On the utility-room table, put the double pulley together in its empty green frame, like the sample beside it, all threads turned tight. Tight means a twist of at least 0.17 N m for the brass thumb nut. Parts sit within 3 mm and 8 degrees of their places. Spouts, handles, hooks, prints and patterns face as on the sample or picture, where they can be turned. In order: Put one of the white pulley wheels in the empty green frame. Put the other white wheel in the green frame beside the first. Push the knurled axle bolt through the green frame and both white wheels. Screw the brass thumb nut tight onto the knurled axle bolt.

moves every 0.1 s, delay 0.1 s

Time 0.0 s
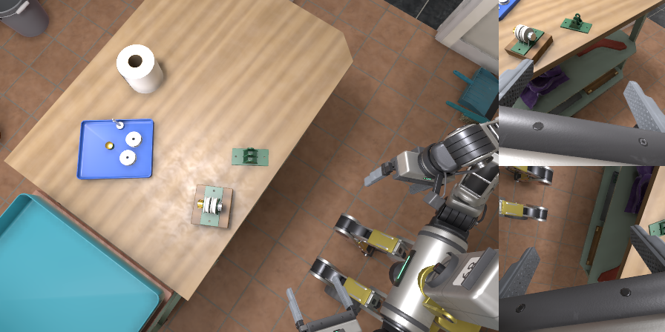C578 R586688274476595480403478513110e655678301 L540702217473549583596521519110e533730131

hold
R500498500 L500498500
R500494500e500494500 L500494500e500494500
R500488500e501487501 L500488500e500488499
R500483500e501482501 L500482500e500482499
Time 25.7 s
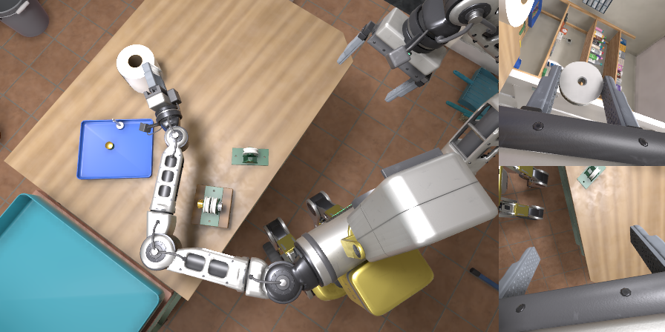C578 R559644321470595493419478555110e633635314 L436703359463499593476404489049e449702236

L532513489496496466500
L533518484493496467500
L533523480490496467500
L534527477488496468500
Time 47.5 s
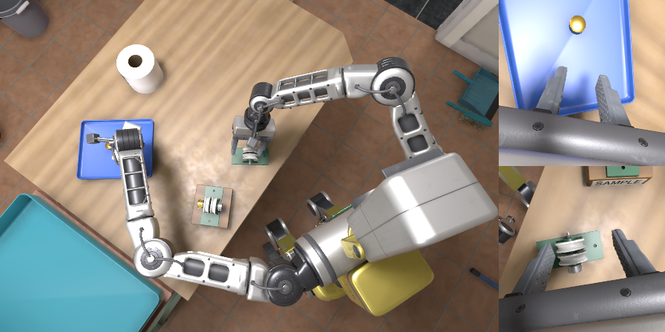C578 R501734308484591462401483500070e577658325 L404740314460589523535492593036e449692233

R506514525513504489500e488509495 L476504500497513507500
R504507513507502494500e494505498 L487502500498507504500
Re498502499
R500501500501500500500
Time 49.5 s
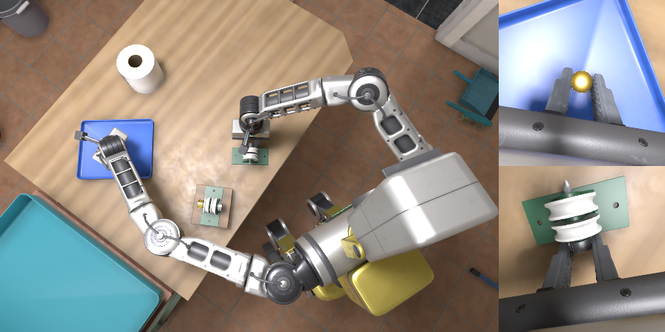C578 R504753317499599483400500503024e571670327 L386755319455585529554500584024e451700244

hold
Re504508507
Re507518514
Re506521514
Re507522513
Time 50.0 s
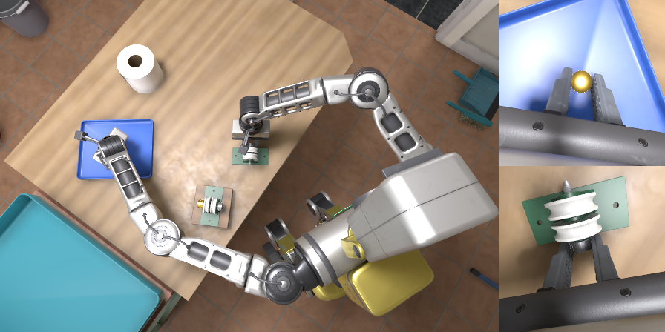C578 R504753317499599483400500503023e572674330 L386755319455585529554500584024e451700244

Re506524512
Re506524510
R501500500499502500500e505521508
R502500499498506500500e507514507
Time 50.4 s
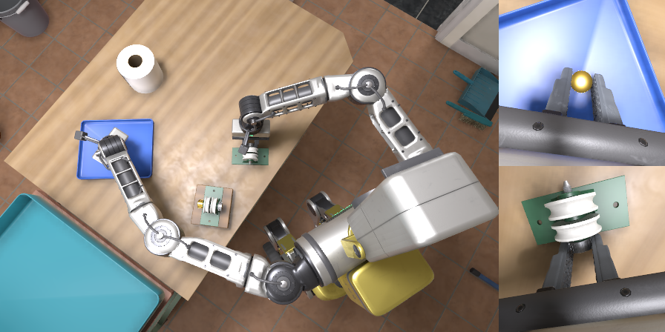C578 R504753317499599483400500503023e575684335 L386755319455585529554500584024e451700244

R502500499497508500500
R502500498497510501500
R503500498496511501500
R503500499496511500500
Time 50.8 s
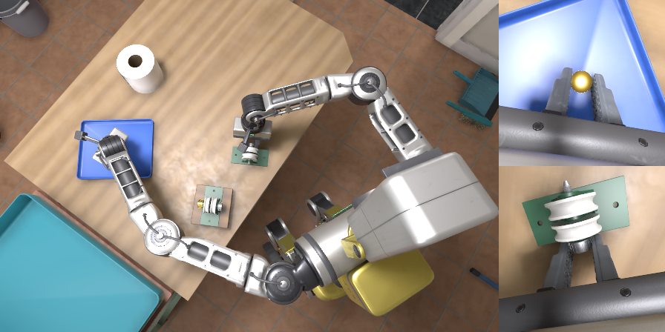C578 R505753317496598480401499514023e577688338 L386755319455585529554500584024e451700244

R503500499496512500500
R504500498496513501500
R504500498495514502500 L501494500
R504500499495514502500 L502482500501500500500
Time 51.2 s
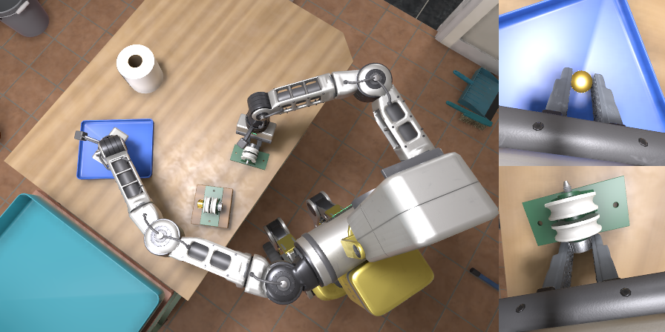C578 R506753316492597476405500532023e581688340 L386755319455585529554500584024e451700244

R504500499496515502500 L504471504506499503500
R504500498496515502500 L508465510513500507500
R504500497495515502500 L512465517520501510500
R504501497495516503500 L515469521526501512500
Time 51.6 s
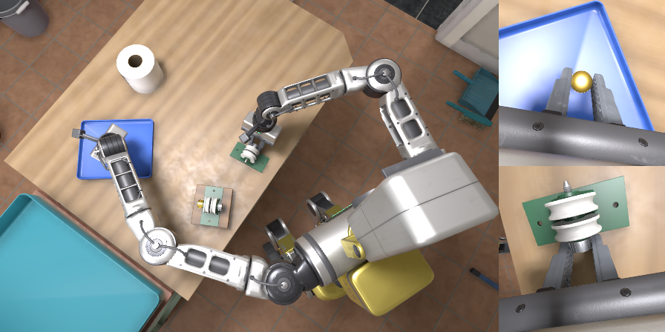C578 R508753316482595473415499553023e587688343 L388744321451579536554494584024e449696237

R504501497496517503500 L520472524529504511500
R504500497496517503500 L526473524530508509500
R504500497496516503500 L532474523530511506500
R503501497497516504500 L537474521528515503500
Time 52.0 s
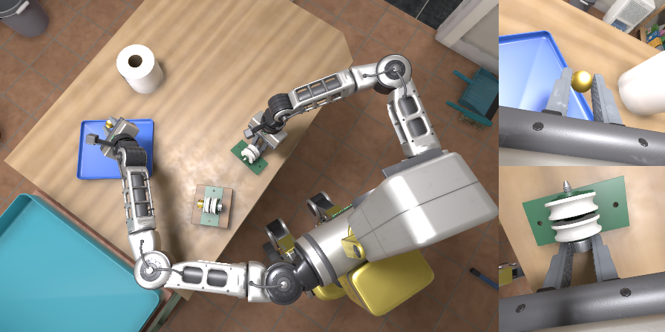C578 R510753314471592473431500572023e594688346 L397731331444549567561470573024e447699225

R503501497497517504500 L541475518526519500500
R503501496497518504500 L545478515523522499500
R502501496497517504500 L549482512520524497500
R502501495497517504500e505488499 L552486508516527495500
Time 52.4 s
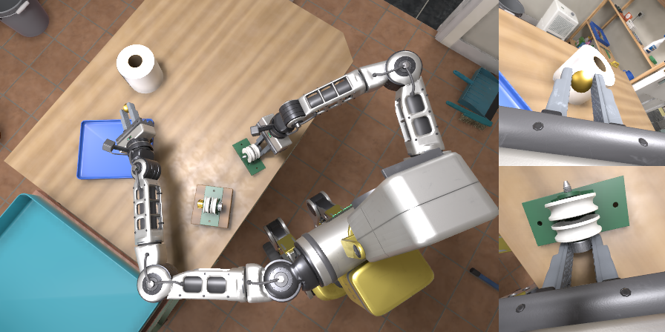C578 R511753313459588478452499588023e599685347 L415720339466516593577448537024e448707217

R502501496498517505500 L554490504512529495500
R502501496498517505500 L555493500509530494500
R502501495498516504500 L556498496504531494500
R501501495498516504500 L555502492499531494500
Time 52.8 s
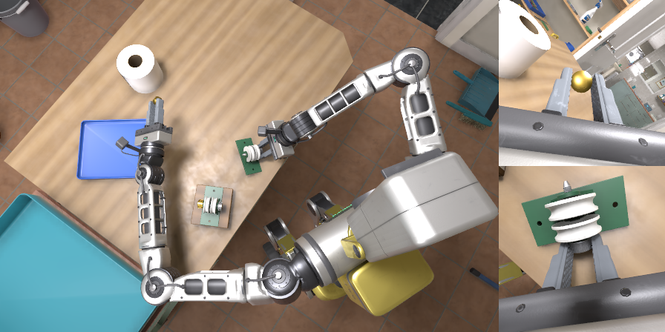C578 R512754311448584487475499597023e601681347 L439716340508498600578438492024e448710215

R501501495499516504500 L554507489495531495500
R501501495499515504500 L551512485491530496500
R500501496499515504500e495511501 L547516482486529498500
R499501496500514504500e491511499 L544519480483527500500
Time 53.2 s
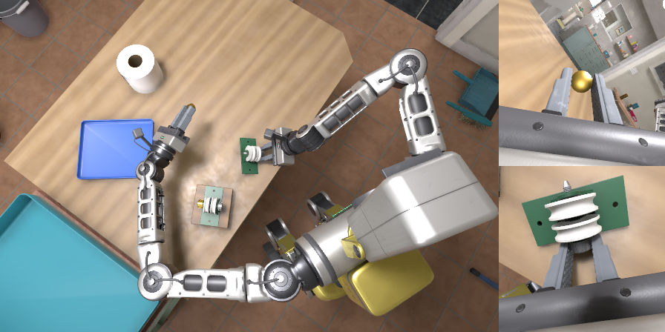C578 R512754309441581499498500600023e601684347 L463718335552502585562430464024e448706218

R499501496500513504500e491512499 L540522478480525502500
R499501496500513504500 L536523476478523503500
R499500497500512504500 L531523476477520505500
R499500497501511503500 L528523476477518506500
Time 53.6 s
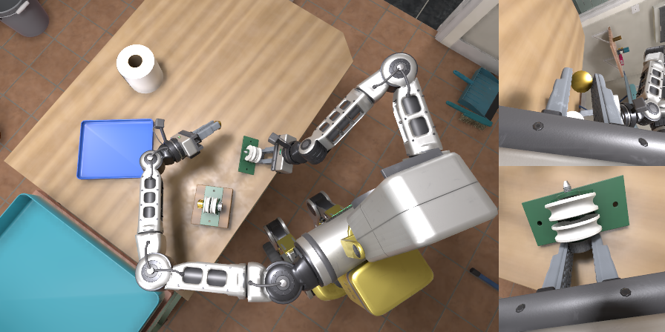C578 R512754307437577512519500598023e597689347 L480728325579524556549420465024e447701225

R499500497501510503500 L523520479480515506500
R499500497501509503500 L516515484485511505500
R499500498500507502500 L509509490491506504500
L504503496496502502500
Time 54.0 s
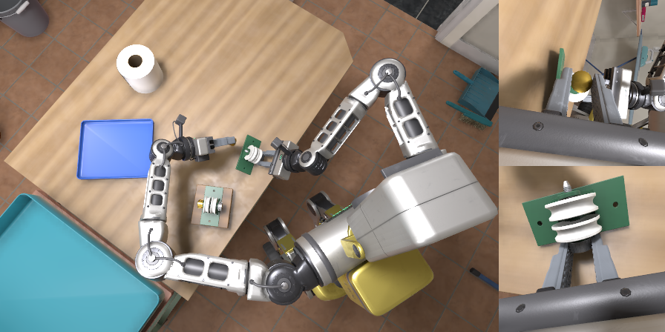C578 R512754306436574523534500594023e592693346 L490736316586544527550416478024e448697231

R500500499
hold
hold
hold
L507505497
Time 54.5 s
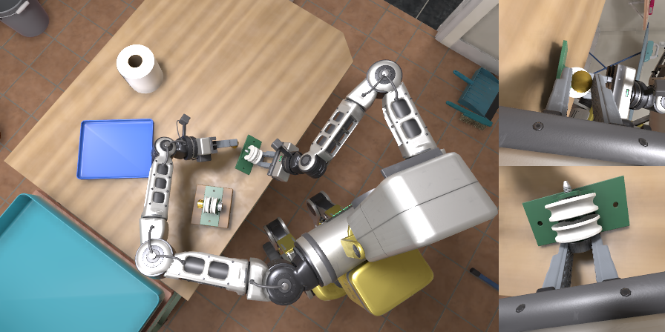C578 R511754306437573525537501593023e591694345 L491737315585546524551416480024e448696232

L514510494501499499500
L515511493
R500500500 L512508494500500499500
L508506496
